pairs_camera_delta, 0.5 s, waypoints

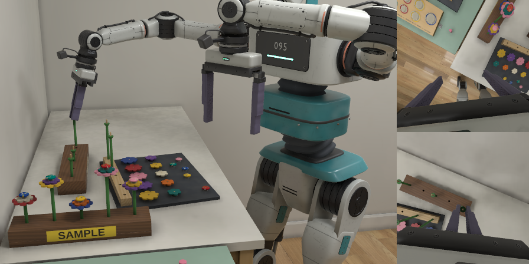R -418 -55 1630, -25 95 18, -43 -28 86, 17. L 76 -22 1131, -1 95 30, -75 -21 63, 128. Camera 602, 1 -95 -30

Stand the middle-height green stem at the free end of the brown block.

R: position x=+0 y=+30 z=+9 rotation rx=-0.1 ry=-0.1 rz=+0.1 grip=-7 | L: position x=+0 y=+0 z=+0
